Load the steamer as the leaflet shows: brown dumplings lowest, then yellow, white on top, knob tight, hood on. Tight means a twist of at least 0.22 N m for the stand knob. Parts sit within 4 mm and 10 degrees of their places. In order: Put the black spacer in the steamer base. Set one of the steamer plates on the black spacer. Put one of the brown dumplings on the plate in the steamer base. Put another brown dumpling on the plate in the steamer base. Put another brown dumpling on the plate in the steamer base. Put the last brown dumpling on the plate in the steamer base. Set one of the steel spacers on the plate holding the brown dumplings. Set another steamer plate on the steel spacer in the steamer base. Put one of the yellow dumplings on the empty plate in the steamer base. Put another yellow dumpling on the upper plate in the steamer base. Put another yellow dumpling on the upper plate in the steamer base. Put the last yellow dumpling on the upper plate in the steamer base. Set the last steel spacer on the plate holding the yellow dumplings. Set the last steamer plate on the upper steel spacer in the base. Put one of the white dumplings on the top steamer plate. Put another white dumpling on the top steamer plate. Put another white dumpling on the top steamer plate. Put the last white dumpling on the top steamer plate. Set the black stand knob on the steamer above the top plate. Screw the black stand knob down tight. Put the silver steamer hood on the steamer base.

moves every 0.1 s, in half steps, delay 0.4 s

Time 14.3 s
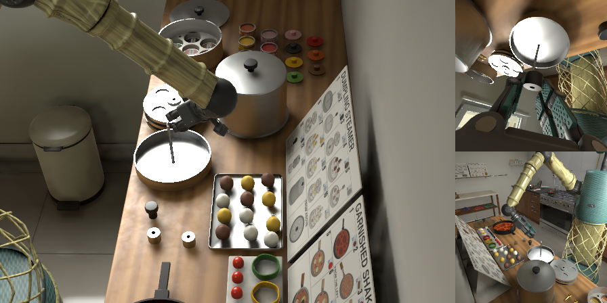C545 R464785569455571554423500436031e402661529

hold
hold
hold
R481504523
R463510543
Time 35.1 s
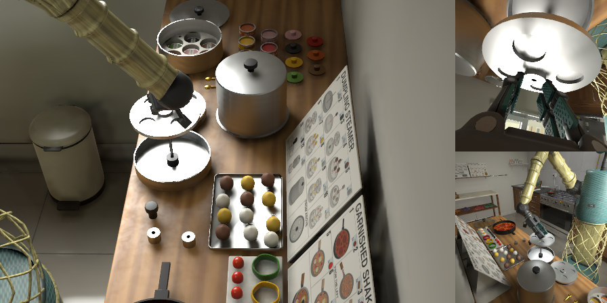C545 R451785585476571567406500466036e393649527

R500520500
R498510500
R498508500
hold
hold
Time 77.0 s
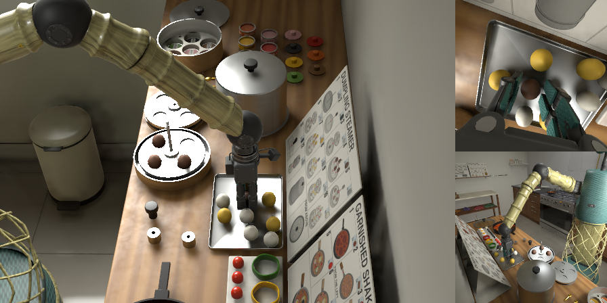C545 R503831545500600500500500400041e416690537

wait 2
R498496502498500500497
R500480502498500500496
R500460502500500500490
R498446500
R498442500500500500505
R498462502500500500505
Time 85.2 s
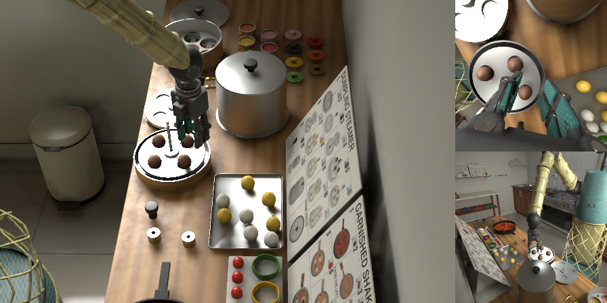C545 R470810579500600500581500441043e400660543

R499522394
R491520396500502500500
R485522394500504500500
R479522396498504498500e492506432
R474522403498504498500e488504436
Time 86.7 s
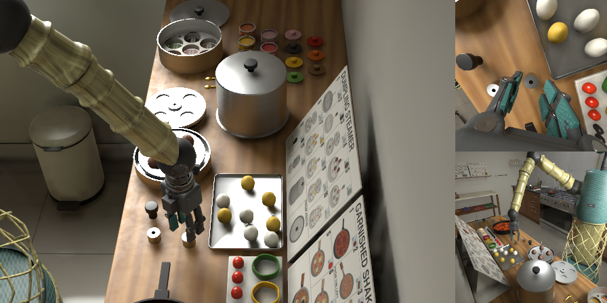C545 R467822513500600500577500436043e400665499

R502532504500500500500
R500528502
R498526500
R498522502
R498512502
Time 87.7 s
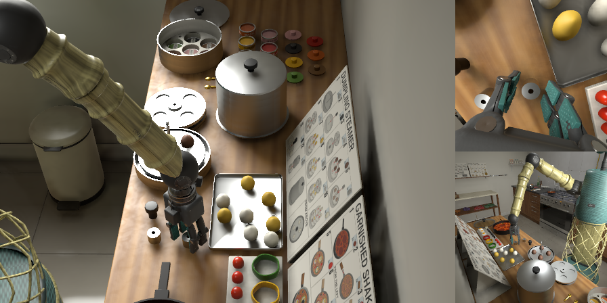C545 R467832514500600500576500435051e404672501

R500500502500500500460
R498500502500500500473
hold
hold
R500496500
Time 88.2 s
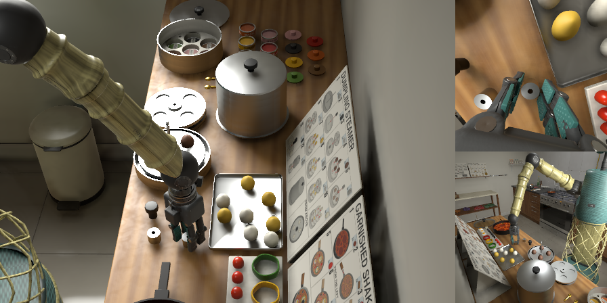C545 R468832514500600500576500435027e404672501

R500476500
R500458502
R498468502
R498488502
hold
hold
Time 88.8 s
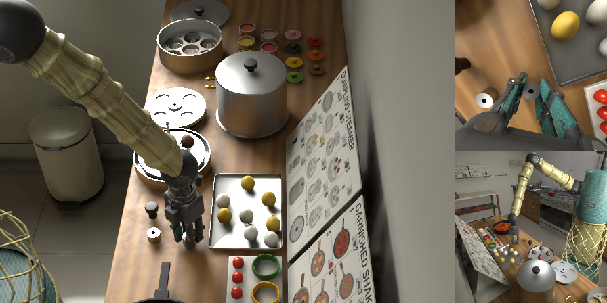C545 R468830514500600500576500435027e403671500

hold
hold
hold
R498498500
R498498500
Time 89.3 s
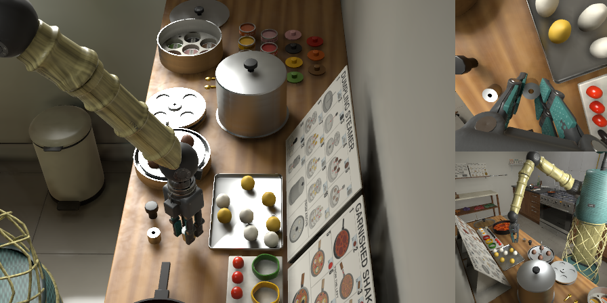C545 R468826514500600500576500435027e402668500

hold
hold
R495482522
R491466546
R488452568
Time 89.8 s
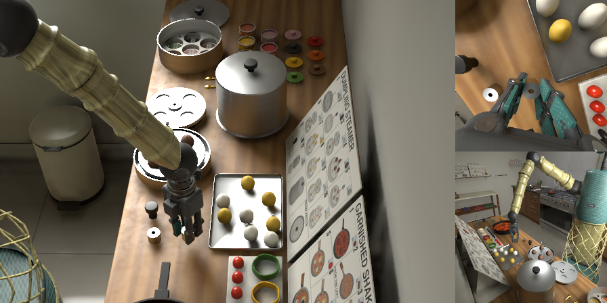C545 R467826514500600500576500435027e402668500

R486446584
R484444590
R484446590
R484446590
R484446592
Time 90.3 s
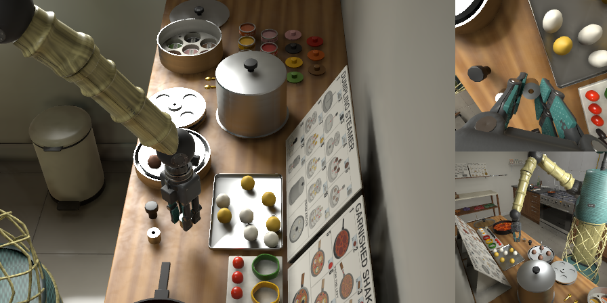C545 R466819523500600500576500435027e400662506

R482448594
R482448594
R484450592
R484452592
R484456590
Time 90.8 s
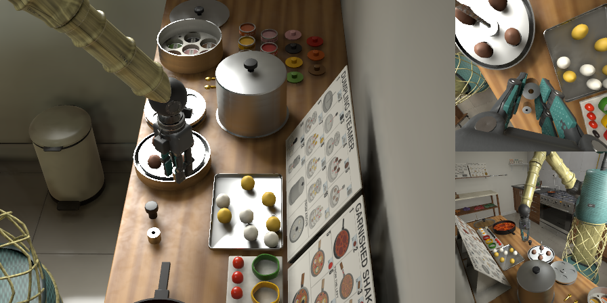C545 R461804548500600500576500435027e394650523

R486460586
R488474574
R491490556
R495498530
hold
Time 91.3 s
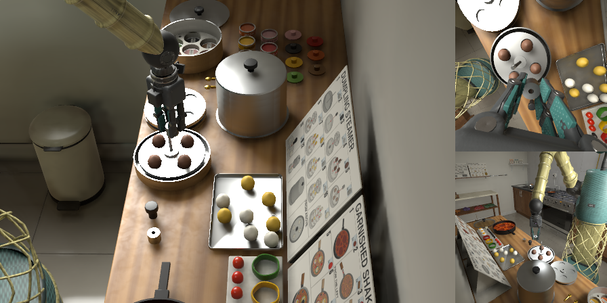C545 R457791574500600500576500435027e386642539

hold
hold
hold
hold
R500502500
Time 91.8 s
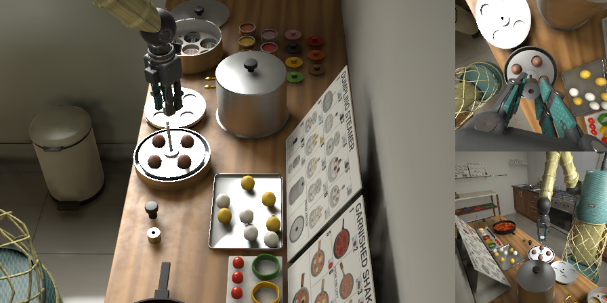C545 R455788587500600500576500435027e384640547

R502502500
hold
hold
hold
R490508486
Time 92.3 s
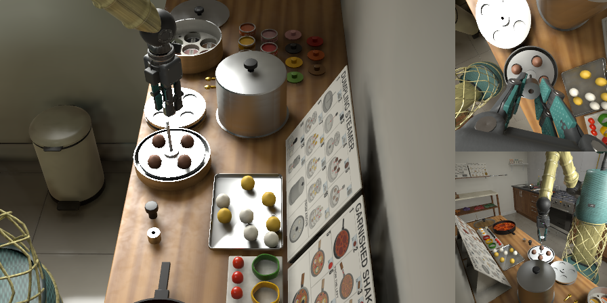C545 R455788586500600500576500435027e384640546

R481518474
R485524480
R496522494
R500514502
R500502502498500500500
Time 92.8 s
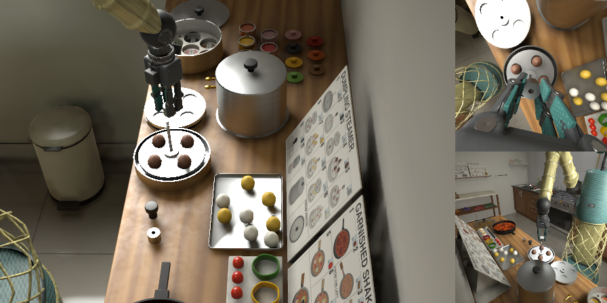C545 R454789585500600500576500435027e385640546

hold
hold
R500516500
R500528500
R500530500
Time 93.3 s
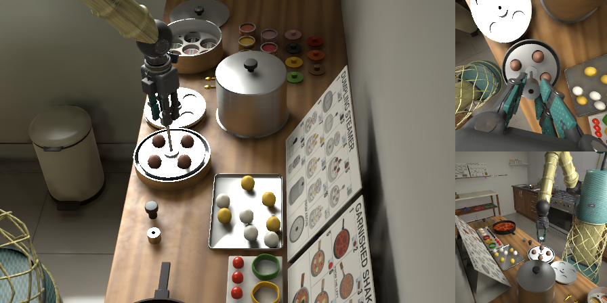C545 R452793583500600500576500435027e386642546

hold
hold
hold
R498514502
R496506500
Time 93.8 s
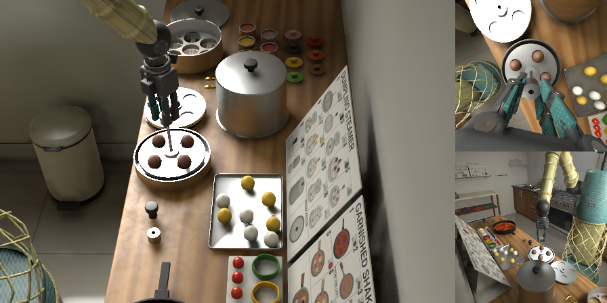C545 R452793583501600500576499435027e386642546

R496504500
R498504498
hold
R502504498
hold
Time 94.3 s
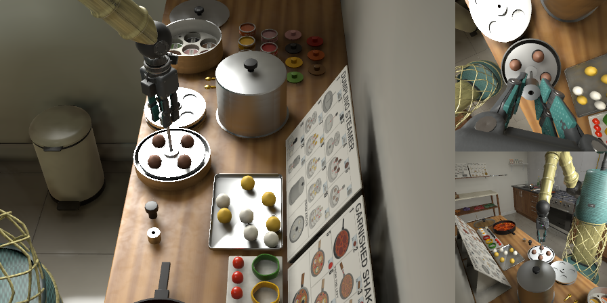C545 R452793582501600500576499435027e386642546

hold
hold
hold
R502504500
R502504502
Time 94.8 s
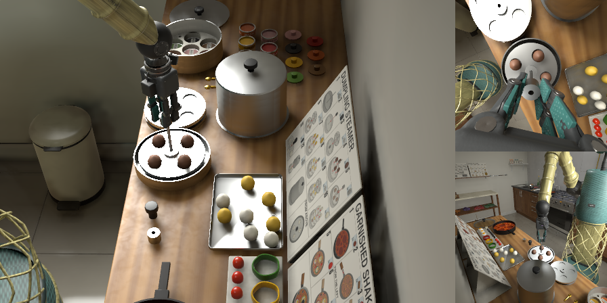C545 R452793582500600500576500435027e386642545

R504504504
R502504504
R500504506
hold
hold
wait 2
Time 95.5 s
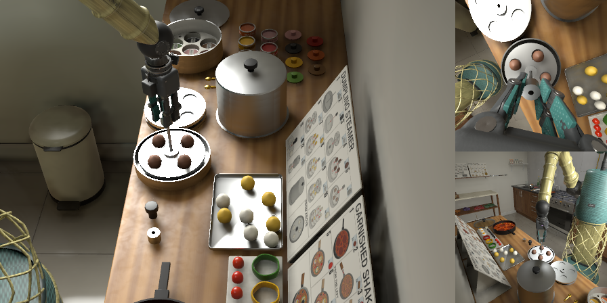C545 R453793582500600499576500435027e386642546

hold
hold
R500510500
R500520500
R500516500
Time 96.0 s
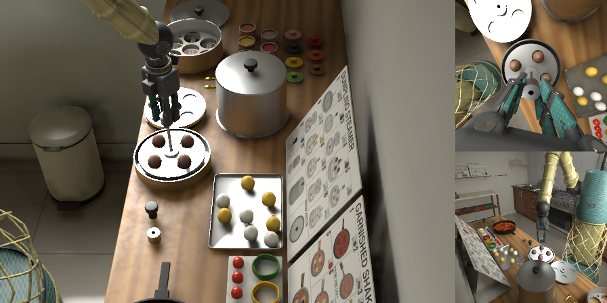C545 R453794583500600499576500435027e386642546

hold
hold
R498498500
hold
R500514500
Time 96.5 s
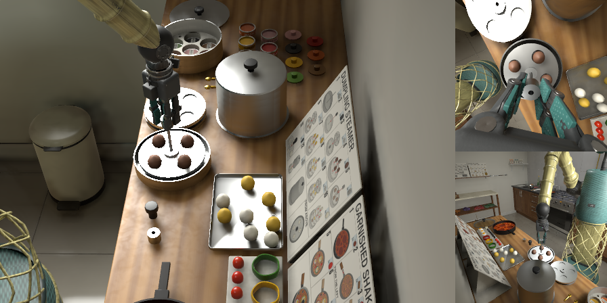C545 R453797583500600500576500435027e388644547

R500536500
R500556500
R498568498
R498566498
R498554498
